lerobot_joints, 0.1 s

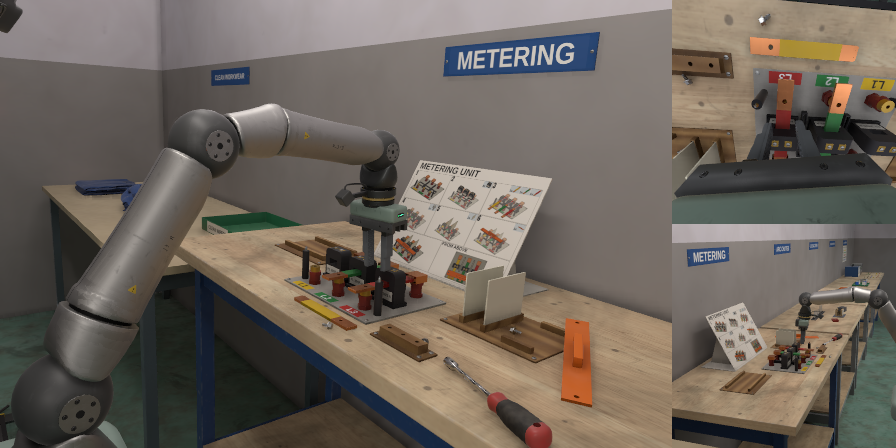R joints -10 27 -5 71 3 78 -4, 620 68 97, 7 1 -100, -16 99 0, 32. Torso joints 362. Base. Camera -48 -696 385, 58 79 -21, 81 -59 4
{"j1.pos": -9.7, "j2.pos": 27.3, "j3.pos": -4.9, "j4.pos": 70.8, "j5.pos": 2.6, "j6.pos": 78.2, "j7.pos": -4.0, "grip.pos": 30, "t1.pos": 362.0, "forward.pos": 0.0, "left.pos": 0.0, "turn_left.pos": 0.0}

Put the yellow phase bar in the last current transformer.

{"j1.pos": -4.3, "j2.pos": 17.1, "j3.pos": -0.2, "j4.pos": 83.9, "j5.pos": 6.1, "j6.pos": 67.7, "j7.pos": -26.3, "grip.pos": 30, "t1.pos": 361.9, "forward.pos": 0.1, "left.pos": 0.0, "turn_left.pos": 0.0}
